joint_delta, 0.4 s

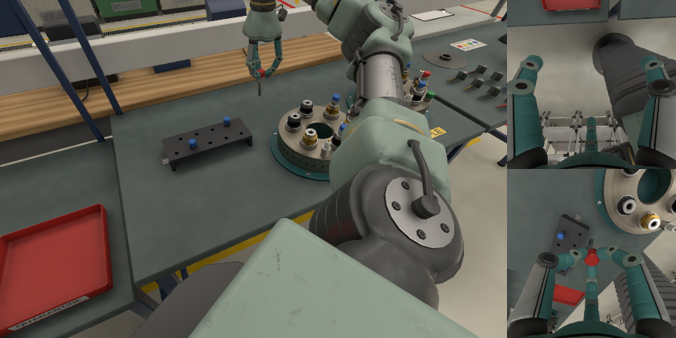R joints 106 73 -88 74 -143 138 -22, 439 -587 258, 0 0 -100, -87 49 0, 16, tips 0 -15 145, 14 9 146, -14 9 145. L joints 118 34 -78 117 -103 128 -47, 355 126 364, 0 0 -100, 0 -100 0, 142, tips 0 82 147, 71 -41 147, -71 -41 147. Torso joints 415. Base. Head -53 49. Camera 73 -65 581, 39 -53 -75, -80 -60 0

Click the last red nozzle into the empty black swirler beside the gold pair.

R529570462390479467305510t500529481i464478468m533480471 L500501500500500500499500 B500500500
